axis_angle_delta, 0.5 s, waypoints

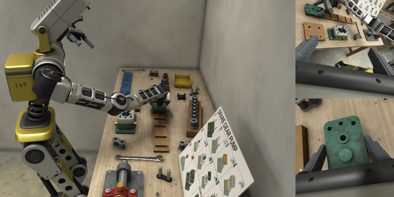R 598 96 42, 17 67 -73, 97 -25 0, 81. L 220 272 350, 54 -70 -47, -59 -71 37, 110. Base. Camera 169 -1272 826, 23 85 -47, 97 -24 2

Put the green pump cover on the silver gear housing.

right position: -0.3 -0.1 2.6; rotation: 0.44 -0.20 0.88 0.1; gripper: 7.1
left position: 0.0 0.0 0.0
base: 0.0 0.0 0.0
